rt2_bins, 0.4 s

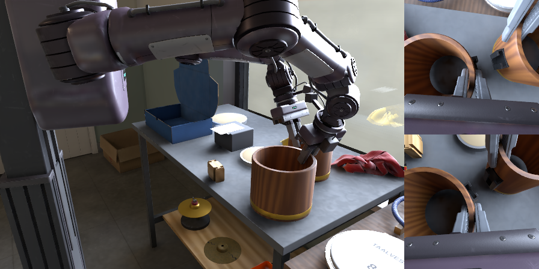R 594 -100 127, -9 45 -89, 98 19 0, 11. L 630 -1 127, 16 -43 -89, -94 -35 0, 11. Base. Camera 160 -779 507, 20 91 -37, 97 -23 -3

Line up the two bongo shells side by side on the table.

0 127 127 122 128 126 128 153 129 127 123 129 130 128 153 128 128 128
